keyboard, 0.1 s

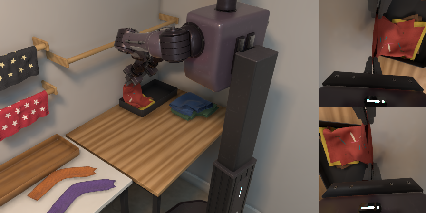R -94 846 1645, -50 81 32, -64 -59 50, 4. L -168 847 1549, -41 80 44, 63 60 -49, 3. Base. Camera 1822, 1 54 84, 100 -3 0

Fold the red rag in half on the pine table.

R> d8 r10 s7 z2 L> d8 r9 s7 z3
